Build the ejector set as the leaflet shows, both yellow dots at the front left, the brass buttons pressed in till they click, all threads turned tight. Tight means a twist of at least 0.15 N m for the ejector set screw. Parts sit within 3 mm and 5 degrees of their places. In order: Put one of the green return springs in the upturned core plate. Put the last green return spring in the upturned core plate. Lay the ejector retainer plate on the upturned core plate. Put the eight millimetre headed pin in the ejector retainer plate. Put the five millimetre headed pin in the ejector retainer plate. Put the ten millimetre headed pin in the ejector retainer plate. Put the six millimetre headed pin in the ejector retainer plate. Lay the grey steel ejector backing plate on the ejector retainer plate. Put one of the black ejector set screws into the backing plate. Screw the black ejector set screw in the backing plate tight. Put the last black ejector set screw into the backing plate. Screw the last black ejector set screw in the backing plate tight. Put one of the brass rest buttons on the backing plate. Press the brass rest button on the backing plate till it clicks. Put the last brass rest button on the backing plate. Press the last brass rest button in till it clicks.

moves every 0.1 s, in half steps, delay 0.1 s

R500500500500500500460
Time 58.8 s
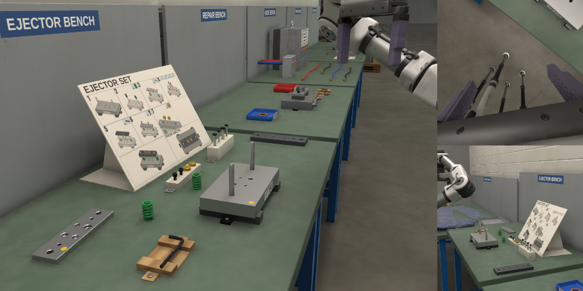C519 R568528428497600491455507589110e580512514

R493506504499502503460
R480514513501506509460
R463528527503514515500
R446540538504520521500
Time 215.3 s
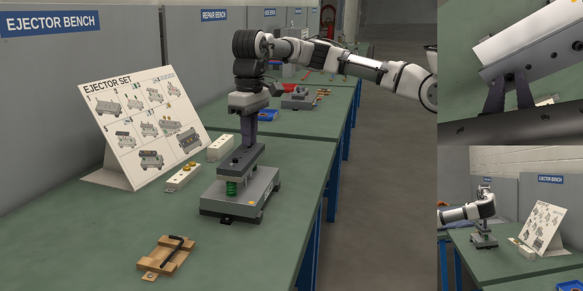C519 R518581472500600500451500413017e572536544

R500500500497378499500e503490501
R499500498500380500500
R500502500500400500500
R500508500500426500500
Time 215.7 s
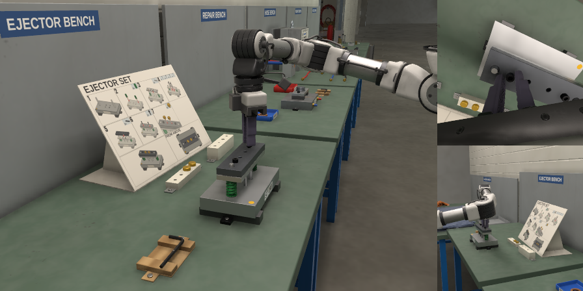C519 R518581473500600500537500407017e572537544

R498506501500460500500
R500502500500484500500
hold
hold
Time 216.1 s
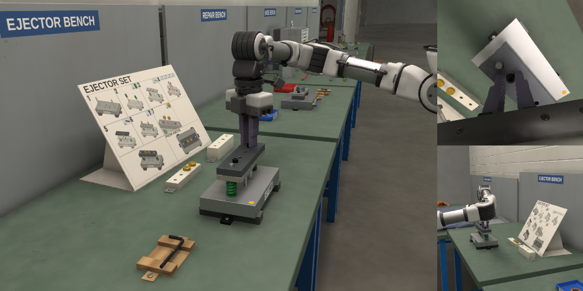C519 R518582473500600500566500425017e571539544

R500500500500502500483
hold
hold
hold
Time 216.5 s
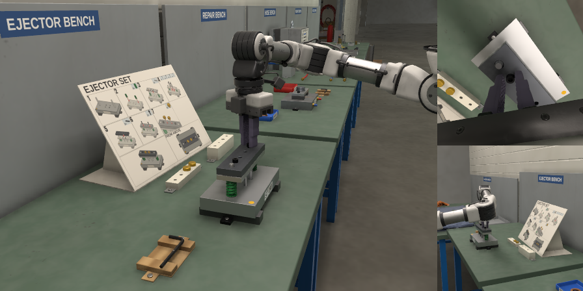C519 R518582473500600500567500425016e571539544

hold
hold
hold
R500500500500518500500
R500500500500542500500
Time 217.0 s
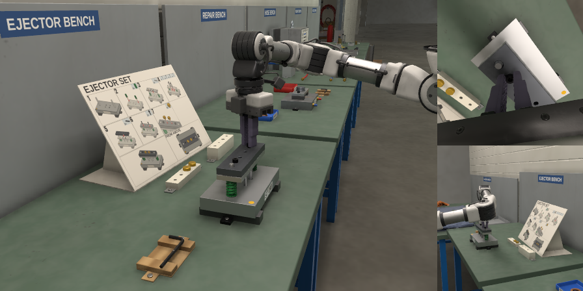C519 R518582472500600500567500425012e571539544

R500500500500574500500
R500500500500602500500
R500500500502618499500
R500500500502622499500
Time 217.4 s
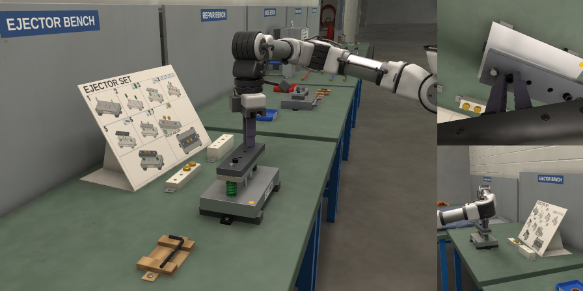C519 R518582473500600500512500401012e572536545

R500500500502622499500
R500500500503622501500
R500500500503622501500
R500500500503622501500
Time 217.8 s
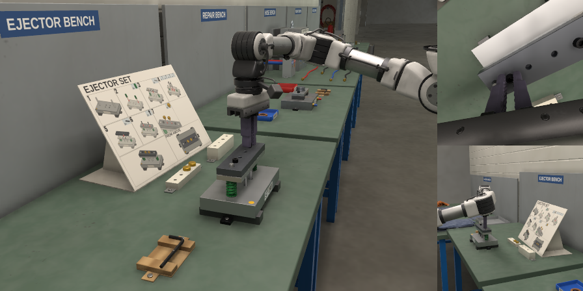C519 R518582473500600500430500429012e573531544

R502500499500622500500
R501500497500622500500
R501500497502622499500
R499500498502622499500e501494497
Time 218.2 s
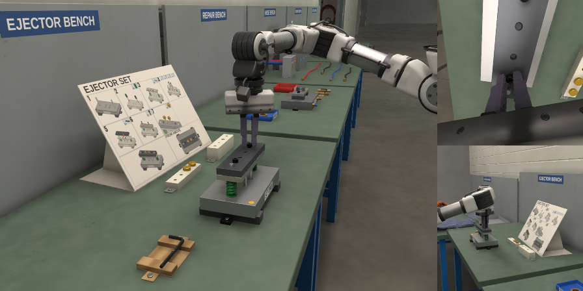C519 R518582473500600500400500499011e575526544

R499500498500622500500
R499500498500622500500e498506501
R499500498502622499500e498506501
R499500498502622499500
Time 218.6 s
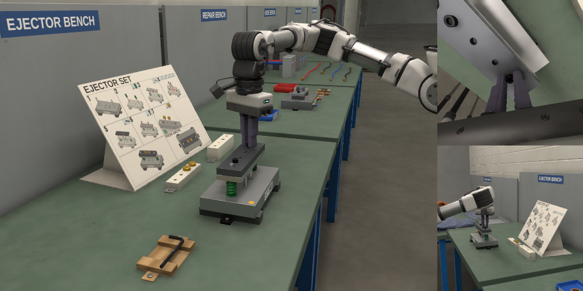C519 R518582473500600500445500584011e575524543

R499500498501622502500e500500500
R499500498501624502500e502502503
R499500498500624500500e503496501
R499500498502622499500e498506501
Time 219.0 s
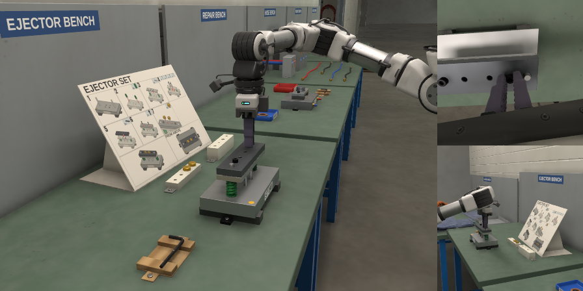C519 R518582473500600500531500595011e575524543

R499500498502622499500
R499500498502622499500e498506501
R500500500503622501500e498506501
R500500500502620499500
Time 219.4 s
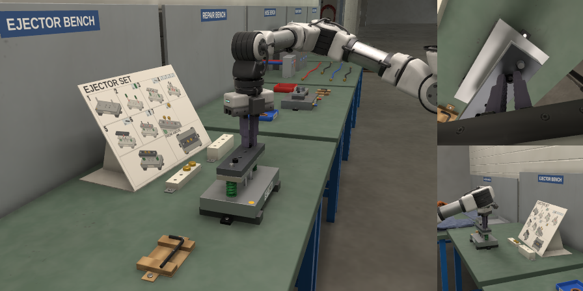C519 R518582473500600500593500536011e575524543

R501500497500600500500
R501500497500574500500
R499500498500540500500
R500500500500514500500
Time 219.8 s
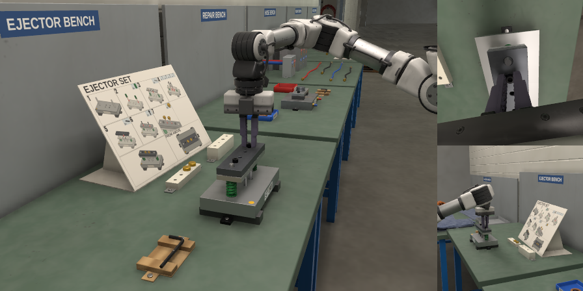C519 R518582473500600500596500471011e576521543

R500500500500502500500
hold
R501500497500500500510
R501500497500500500505
hold
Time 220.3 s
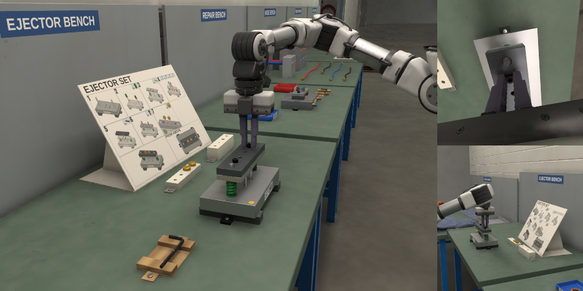C519 R518582473500600500595500469011e576520542

R500500500
hold
hold
R500500500500498500500
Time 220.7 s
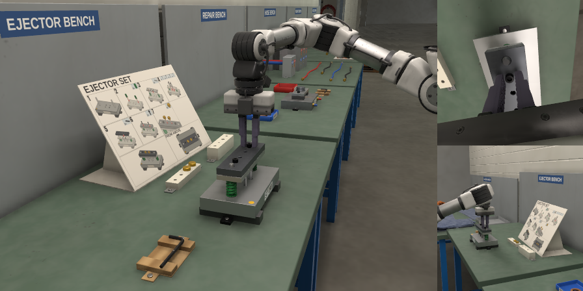C519 R518582472500600500595500469016e576520542

R500496500500482500500
R500492500500460500500
R500494500500426500500
R500498500500396500500
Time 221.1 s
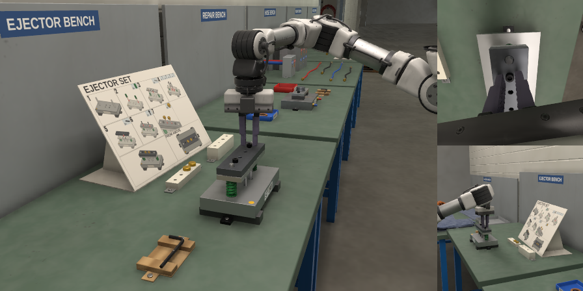C519 R518581472500600500599500489016e576521542

R500500500498382501500
R500500500497380499500
R499500503500378500500
R498500501500378500500
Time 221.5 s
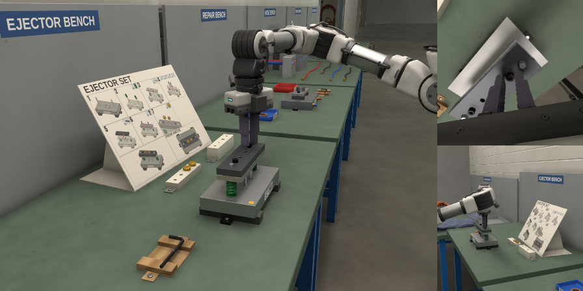C519 R518581472500600500581500559016e574527544

R500500500498378501500e489534502
R500500500498378501500
R500500500498378501500
R500500500500376500500
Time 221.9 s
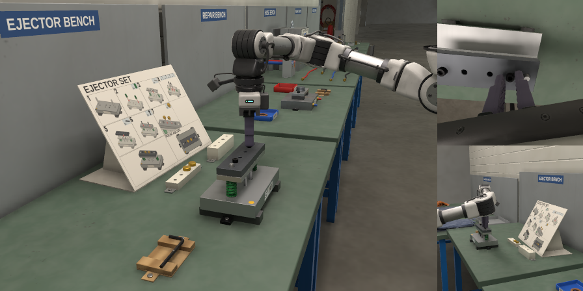C519 R518581473500600500494500600016e573533544

R500500500500376500500
R500500500500378500500
R500500500497378499500e501504502
R500500500497378499500e503492501
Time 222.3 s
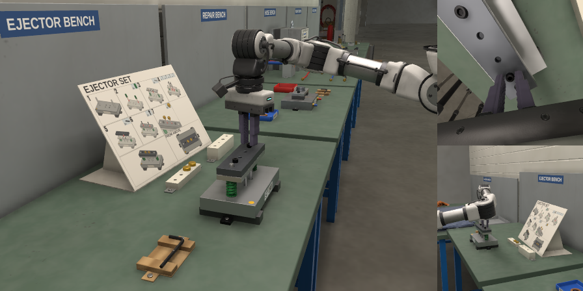C519 R518581472500600500418500558016e572537544

R500500500500378500500
R500500500500378500500
R500500500498378501500e501500502
R500500500498378501500e504490502
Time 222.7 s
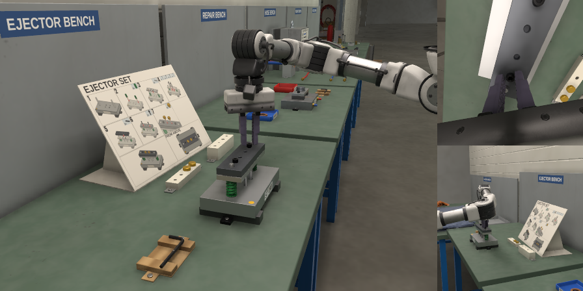C519 R518581472500600500404500472016e571537544

R500500500500378500500
R500500500499378498500
R500500500499378498500e496510498
R500500500498378501500e502488499
